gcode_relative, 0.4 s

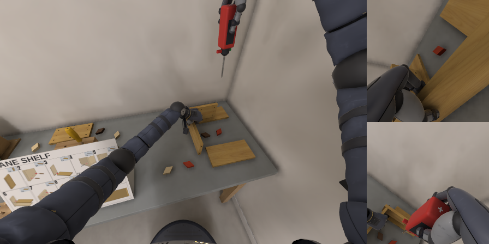R 618 -141 578, 0 0 -100, 95 30 0, 35, tips 17 25 124, 22 75 126, 6 75 125, -12 67 122, -28 71 109. L 661 -63 89, 37 8 -93, -24 97 0, 12, tips 14 -19 124, 20 -46 124, 4 -46 125, -13 -47 122, -27 -49 109. Base. Head 0 47. Camera 131 0 673, 68 0 -73, 0 -100 0

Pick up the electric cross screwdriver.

T1 G91 G1 X0.0 Y0.0 Z0.0 A0.0 B0.0 C0.0 S20.0
T2 G91 G1 X0.0 Y0.0 Z0.0 A0.0 B0.0 C0.0 S10.3
T2 M100 (thumb) -0.5 4.9 0.9
T2 M100 (index) 0.4 -2.9 1.7
T2 M100 (middle) -0.3 -1.4 1.1
